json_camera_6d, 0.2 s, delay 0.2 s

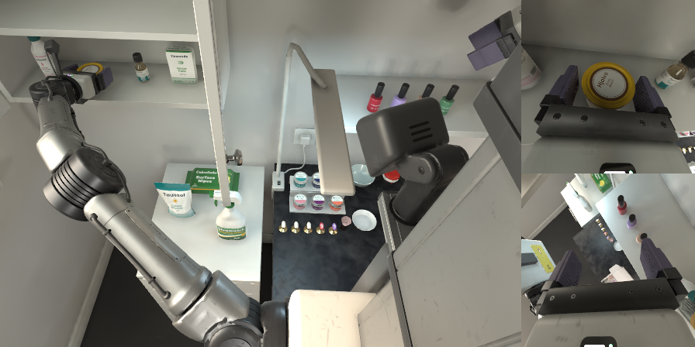R 455 -260 684, -63 30 72, 43 -63 64, 94. L -467 -276 904, 14 -60 79, 99 13 -8, 86. Camera 1059, 1 -61 -79
{"right": {"position": [0.455, -0.260, 0.684], "rotation": [-0.647, -0.716, -0.262, 0.434, -0.629, 0.645], "gripper": 0.094}, "left": {"position": [-0.467, -0.276, 0.904], "rotation": [0.051, -0.791, -0.609, 0.989, 0.126, -0.082], "gripper": 0.086}}

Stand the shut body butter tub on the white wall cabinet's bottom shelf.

{"right": {"position": [0.455, -0.260, 0.684], "rotation": [-0.648, -0.716, -0.262, 0.434, -0.629, 0.645], "gripper": 0.094}, "left": {"position": [-0.468, -0.275, 0.902], "rotation": [0.051, -0.791, -0.610, 0.989, 0.126, -0.082], "gripper": 0.094}}
